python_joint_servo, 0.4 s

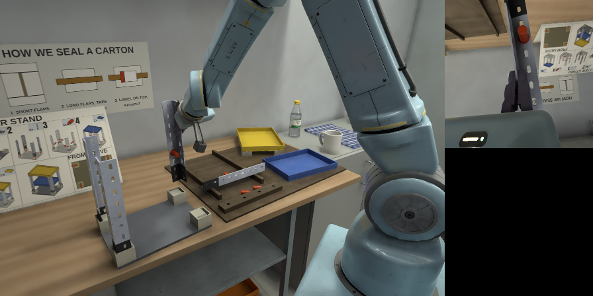R joints -7 22 -11 122 47 -13 -31, 600 -58 235, 69 -23 -69, 26 96 -6, 2. Torso joints 579. Base. Camera 90 480 480, 52 -77 -38, -83 -56 -1
arm.servo_j([-0.122, 0.377, -0.194, 2.130, 0.823, -0.229, -0.550])
arm.gripper.move(0.002)
torso.move(0.579)
base.move(0.000, 0.000, 0.000)

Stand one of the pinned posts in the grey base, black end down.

arm.servo_j([-0.164, 0.409, -0.220, 2.120, 0.913, -0.237, -0.503])
arm.gripper.move(0.000)
